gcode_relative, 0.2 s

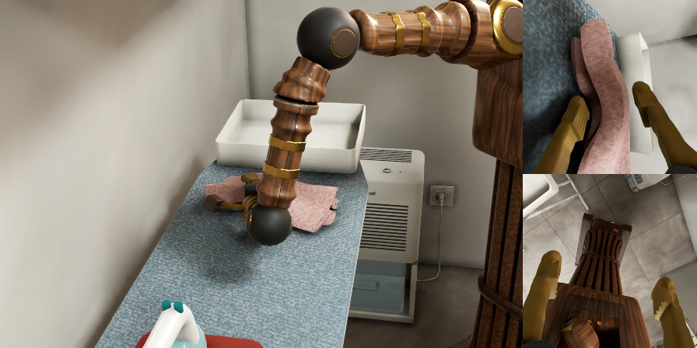R 365 17 1194, 0 0 -100, 0 -100 0, 100. L 248 608 906, 88 -37 -30, 28 -12 95, 50. Camera -731 1180 1566, 75 -46 -48, -54 -84 -4

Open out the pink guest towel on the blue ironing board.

T2 G91 G1 X8.2 Y-6.9 Z0.4 A0.0 B0.0 C0.0 S50.8
